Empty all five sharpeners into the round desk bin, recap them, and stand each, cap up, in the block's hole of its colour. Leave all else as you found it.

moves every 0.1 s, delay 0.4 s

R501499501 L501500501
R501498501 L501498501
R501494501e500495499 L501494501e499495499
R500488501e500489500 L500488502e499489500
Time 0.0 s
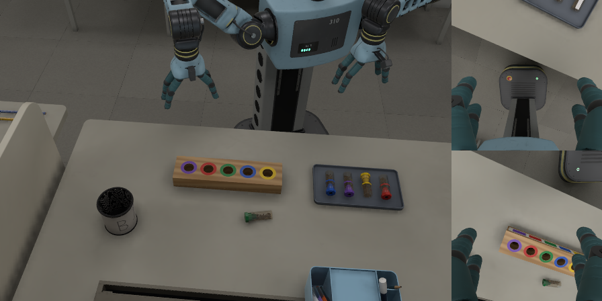C548 R477707484500600500595500530112t519434631i519566631m481566631r481434631e466667558 L593706498500600500405500470112t519566631i519434631m481434631r481566631e646665551

R500481502e500482500 L500482502e500482500
R501475502e500477499 L501476502e499477500
R501470502e501473499 L501470501e498474500
R501467501e501472498 L501467501e498473500
R500469501e501472499 L500469501e498473499
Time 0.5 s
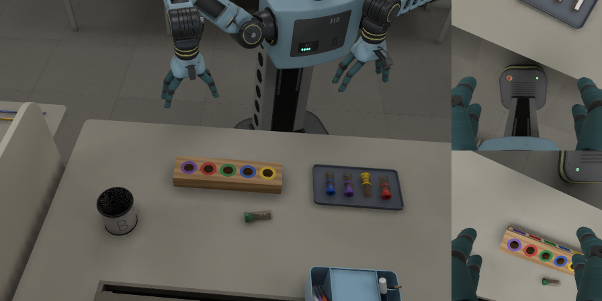C548 R477705484500600500595500530112t519434631i519566631m481566631r481434631e466664558 L593703498500600500405500470112t519566631i519434631m481434631r481566631e646662551

R500471501e500473499 L500472501e499473499
R500471501e500472499 L501472501e499473499
R501472501e500473499 L501473501e500473499
R501472502e500473499 L501472502e500473500
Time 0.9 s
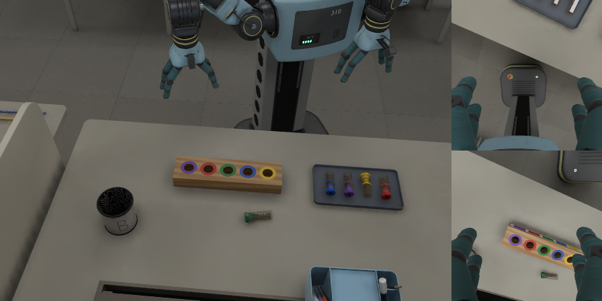C548 R477695484500600500595500530112t519434631i519566631m481566631r481434631e467655558 L593694498500600500405500470112t519566631i519434631m481434631r481566631e645653552

R501472502e500473499 L501472502e499473500
R501472502e500473499 L501472502e499473500
R501472501e500473499 L501472501e499473499
R501472501e500473499 L501472501e499473499
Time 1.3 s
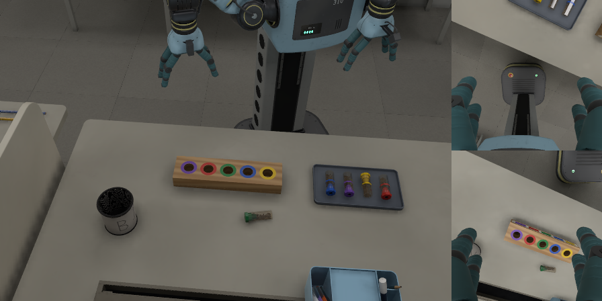C548 R477686484500600500595500530112t519434631i519566631m481566631r481434631e467645558 L593684498500600500405500470112t519566631i519434631m481434631r481566631e645644552

R500472501e500473499 L500472501e499473499
R500472501e500473499 L500473501e499473499
R500473502e500473500 L500473502e500473499
R501472502e500473500 L501473502e500473499
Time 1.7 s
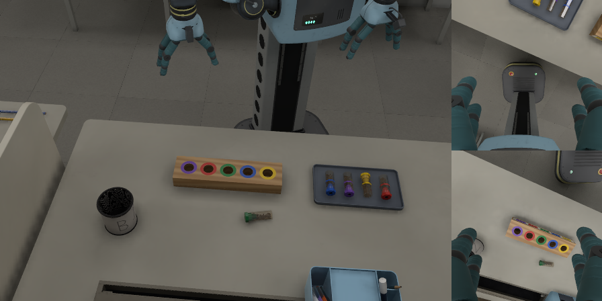C548 R477677484500600500595500530112t519434631i519566631m481566631r481434631e467636558 L593675498500600500405500470112t519566631i519434631m481434631r481566631e645635552

R501471502e500472499 L501472502e500473500
R501472501e500472499 L501472501e499473500
R501472501e500473499 L501472501e499473499
R501474501e499473499 L501475501e500474499
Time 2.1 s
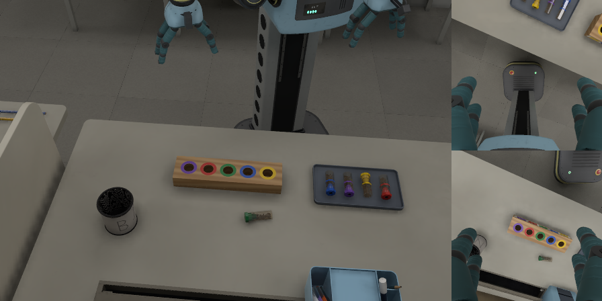C548 R477668484500600500595500530112t519434631i519566631m481566631r481434631e467627558 L593666498500600500405500470112t519566631i519434631m481434631r481566631e645626552

R501478502e498475500 L501479502e502474499
R501485502e498481500 L501485502e501481499
R501491502
hold
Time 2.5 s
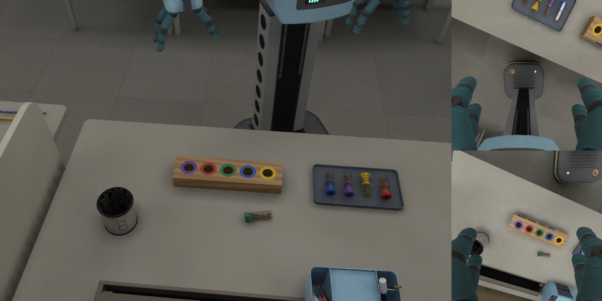C548 R477658484500600500595500530112t519434631i519566631m481566631r481434631e467618558 L593657498500600500405500470112t519566631i519434631m481434631r481566631e645616552

hold
hold
hold
B500499499
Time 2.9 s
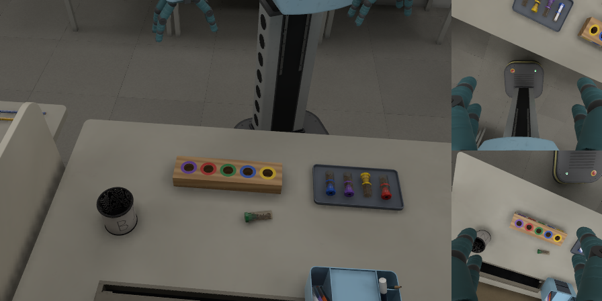C548 R477654484500600500595500530112t519434631i519566631m481566631r481434631e466613558 L593653498500600500405500470112t519566631i519434631m481434631r481566631e646612551

B504495493
B511486480
B519476466
B526466453
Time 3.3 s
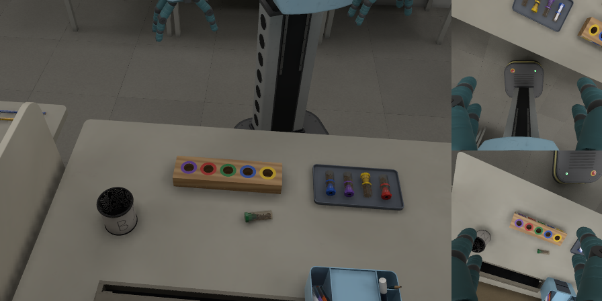C548 R477654484500600500595500530112t519434631i519566631m481566631r481434631e466613558 L593652498500600500405500470112t519566631i519434631m481434631r481566631e646612551

B531458443
B534452435
B536449430
R499499504 B537449429
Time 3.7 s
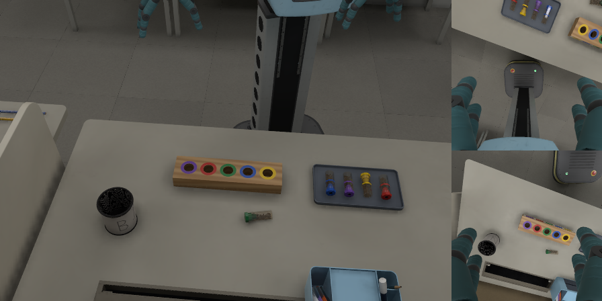C548 R460653484499600500598501521112t519434631i519566631m481566631r481434631e456613558 L577652487500600500402500479112t519566631i519434631m481434631r481566631e634612534

B536450431
B533454436
B529459444
B524467454
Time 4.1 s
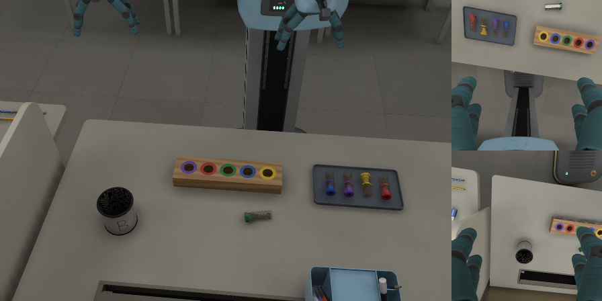C548 R421654487500600500600500500112t519434631i519566631m481566631r481434631e433613562 L536652466500600500400500499112t519566631i519434631m481434631r481566631e603612502

B518476467
B511487481
hold
L505499501
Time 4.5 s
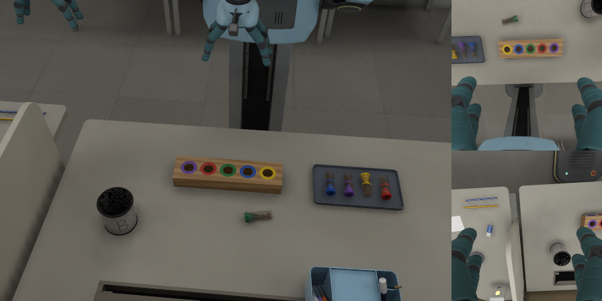C548 R390654497501600500599500483112t519434631i519566631m481566631r481434631e416613569 L499653456501600500401501517112t519566631i519434631m481434631r481566631e573611480

hold
hold
hold
hold
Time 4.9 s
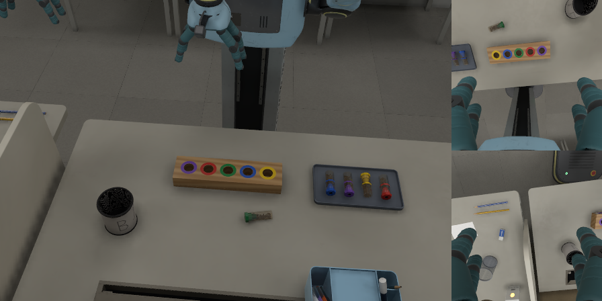C548 R385653500500600500598500480112t519434631i519566631m481566631r481434631e412613570 L494652455500600500402500520112t519566631i519434631m481434631r481566631e567611476

hold
hold
hold
hold
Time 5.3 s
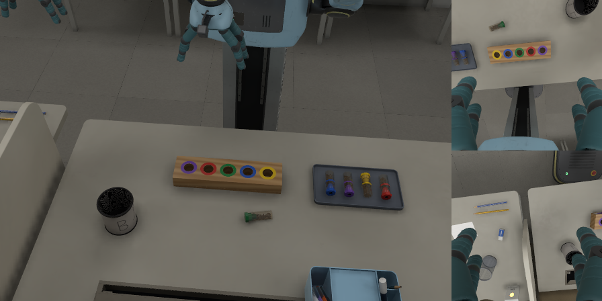C548 R384654499500600500598500480112t519434631i519566631m481566631r481434631e412613570 L493652455500600500402500520112t519566631i519434631m481434631r481566631e566612476

hold
hold
L501500502501500501500
L498501506503499503500
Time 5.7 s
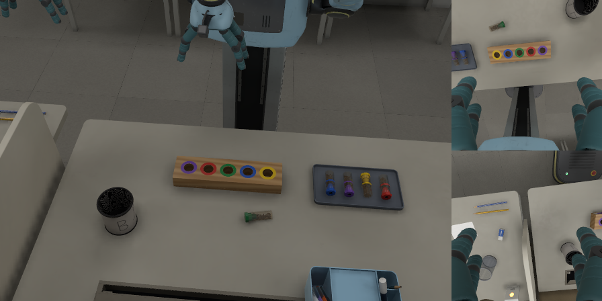C548 R385654500500600500598500480112t519434631i519566631m481566631r481434631e412613570 L494652455500600500402500520112t519566631i519434631m481434631r481566631e566612476

L493503512508497507500
L486505519514495511500e503506494
L479504526521493516500e506508492
L472500533528489519500e508511490
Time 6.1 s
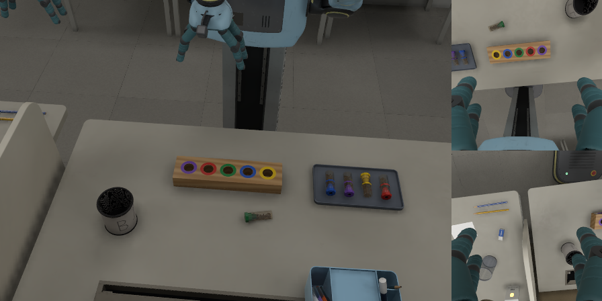C548 R385654499500600500598500480112t519434631i519566631m481566631r481434631e412613570 L493652456499600501402499520112t519566631i519434631m481434631r481566631e566612476

L467492539535485522500e510514487
L464482542543480524500e513518484
L463468540551475525500e517521483
L463453532560470523500e519525482
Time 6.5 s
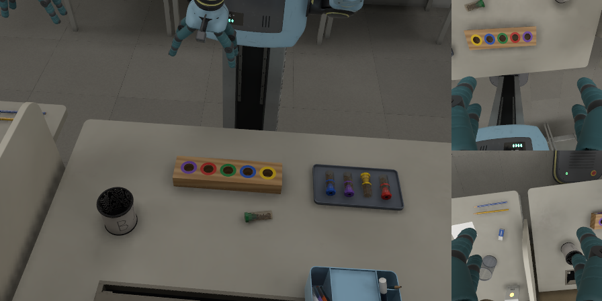C548 R385654499500600500598500480112t519434631i519566631m481566631r481434631e412613570 L486654464483596521402481510112t519566631i519434631m481434631r481566631e568614474

L466439516568466520500e520528481
L470430494577463516500e522531481
L477428468585462510500e524535482
L486437440593462504500e525537484
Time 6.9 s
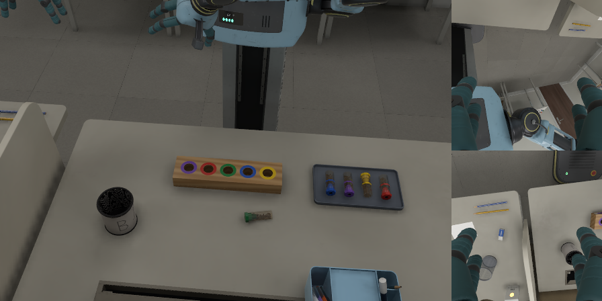C548 R385654499500600500598500480112t519434631i519566631m481566631r481434631e412613570 L472645478450566556413461469112t519566631i519434631m481434631r481566631e573620469

L495457414600464499500e527539486
L505485396605467493500e528540489
L513521389610471489500e528541491
L520558395613476485500e528542494
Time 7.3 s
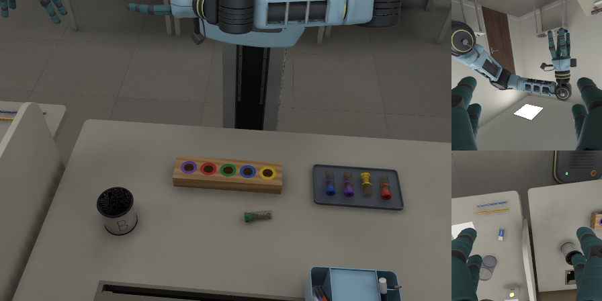C548 R385654500500600500598500480112t519434631i519566631m481566631r481434631e412613570 L462621471418500558442507419112t519566631i519434631m481434631r481566631e580630463

L525594413615480481500e528541497
L529625438611482474500e526538500
L532639464595482466500e519531501
L537637483572482459500e509523500
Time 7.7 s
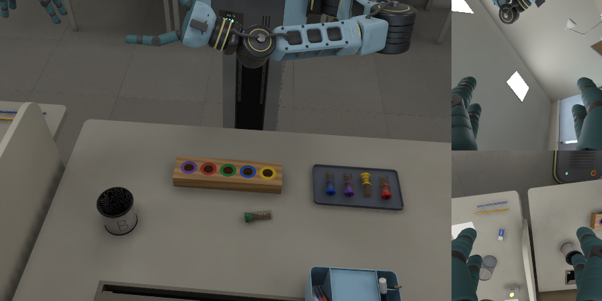C548 R385654499500600500598500480112t519434631i519566631m481566631r481434631e412613570 L464621435404471501472591470112t519566631i519434631m481434631r481566631e589642460

L545623492552483454500e503511500
L554606497538483452500e498505499
L563590501531484452500e495504498
L568575505526484454500e494502498
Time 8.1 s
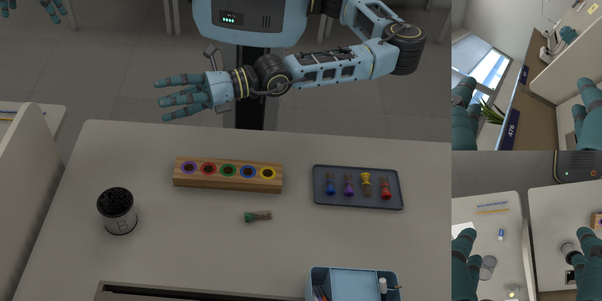C548 R385654499500600500598500480112t519434631i519566631m481566631r481434631e412613570 L474664418407524473498571570112t519566631i519434631m481434631r481566631e596653460

L570560508523485457500e494502498
L568546510520486460500e494503498
L563533511517487464500e494504498
L556524512514488469500
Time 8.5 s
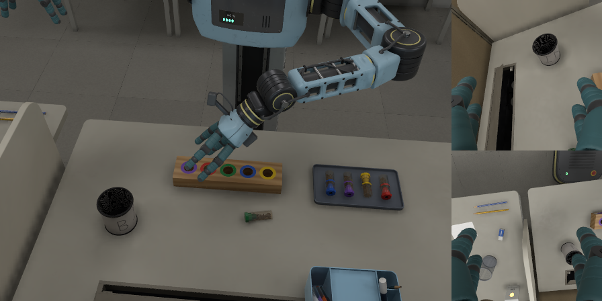C548 R385654499500600500598500480112t519434631i519566631m481566631r481434631e412613570 L493698417439577479511534593112t519566631i519434631m481434631r481566631e597655460

L548516511511490474500
L538510509509492479500
L528505507506494484500e496501499
L518502504504496490500
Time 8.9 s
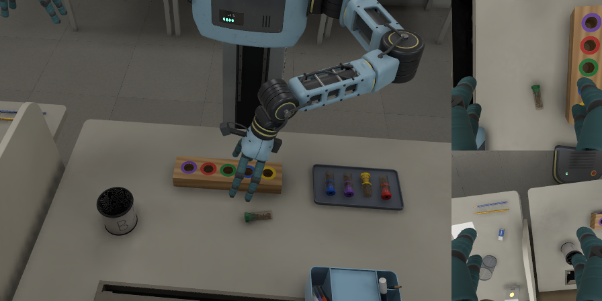C548 R385654499500600500598500480112t519434631i519566631m481566631r481434631e412613570 L515713421478597492505509599112t519566631i519434631m481434631r481566631e596657460

hold
hold
L502500501500500499500
hold
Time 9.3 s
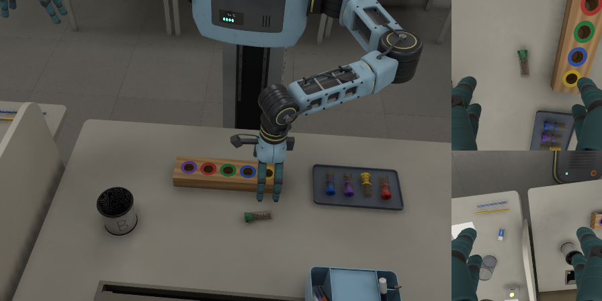C548 R385654499500600500598500480112t519434631i519566631m481566631r481434631e412613570 L526715424498600500498500600112t519566631i519434631m481434631r481566631e595657460

hold
hold
hold
L502499501
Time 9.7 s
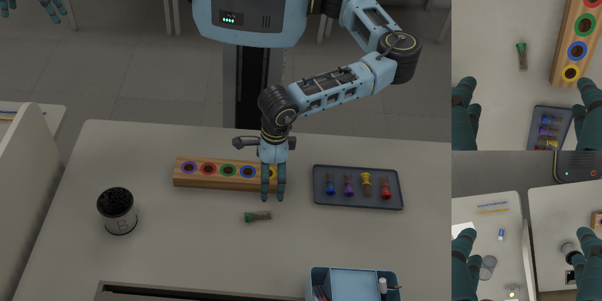C548 R385654499500600500598500480112t519434631i519566631m481566631r481434631e412614570 L527716424500600500497500600112t519566631i519434631m481434631r481566631e595657459

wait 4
R502502499499499499500
R504508493495496496500e495505500
R508517483490491491500e490511500
R513527472483486485500e484519500
R519535460475481480500e478528500
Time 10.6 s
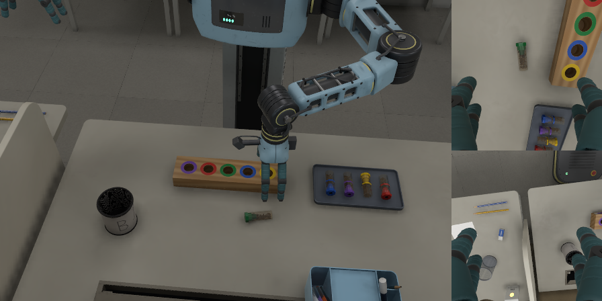C548 R385654499500600500598500480112t519434631i519566631m481566631r481434631e412614570 L527715424500600500497500600112t519566631i519434631m481434631r481566631e595657460

R527539448467479476500e474536499
R536539436460478473500e471545496 L501499501
R545535426453481472500e469554491
R551528419448486471500e470562486
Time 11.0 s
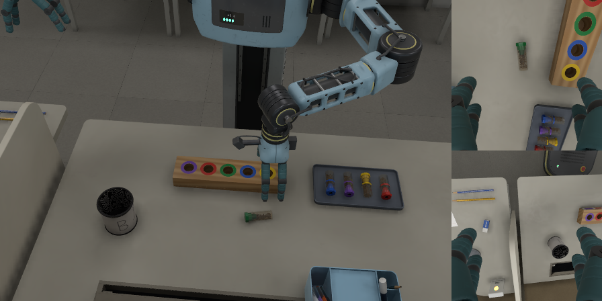C548 R389662491516598485598483495112t519434631i519566631m481566631r481434631e408619570 L527715424500600500497500600112t519566631i519434631m481434631r481566631e595657460

R556522413445494471500e473567480
R558519411448503472500
R560521412455512474500
R566531416466519478500e492577451
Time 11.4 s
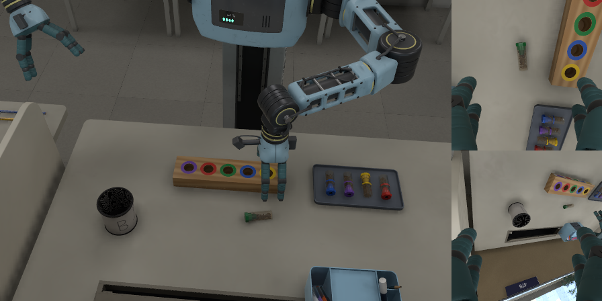C548 R403674467551571451586460532112t519434631i519566631m481566631r481434631e398635567 L527715424500600500497500600112t519566631i519434631m481434631r481566631e595657460

R577546423481523484500e501572443
R594563436497522492500e511568436
R602566449514519497500e519556430
R593556460528517496500e524538429
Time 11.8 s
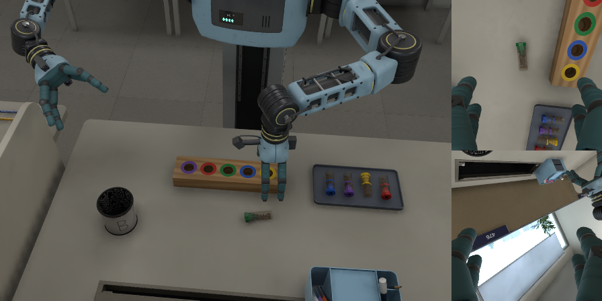C548 R422680437560518422576458549112t519434631i519566631m481566631r481434631e391660556 L527715424500600500497500600112t519566631i519434631m481434631r481566631e595657460

R581544472540514495500e526517429
R574535490547510497500
R574531511551504503500
R572527533551498510500e531478437
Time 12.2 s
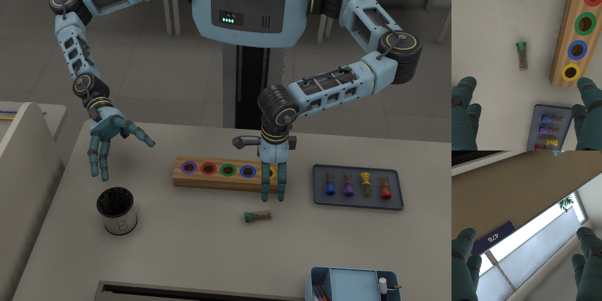C548 R451699416541517411581448528112t519434631i519566631m481566631r481434631e396679534 L527715424500600500497500600112t519566631i519434631m481434631r481566631e595657460

R565521550549492516500e532472443
R552514562545488520500e532466450
R538506567541486523500e531465458
R524499566536485524500e529467466
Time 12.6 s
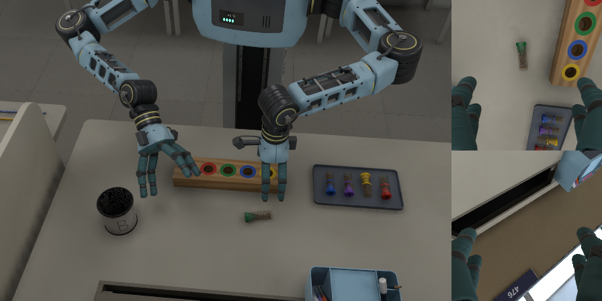C548 R477713418534567434583446487112t519434631i519566631m481566631r481434631e405678512 L527715424500600500497500600112t519566631i519434631m481434631r481566631e595656460

R513494561531486524500e528470472
R505491551526488521500e525474478
R500491540520490518500e520480484
R498492528514493513500e514485489
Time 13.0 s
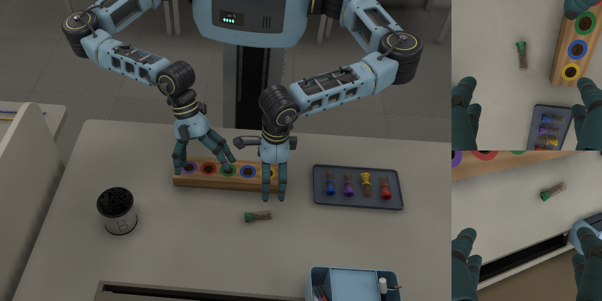C548 R489716437522593471594472482112t519434631i519566631m481566631r481434631e415667498 L527715424500600500497500600112t519566631i519434631m481434631r481566631e595657460

R498495516
R499497508504498503500
hold
hold
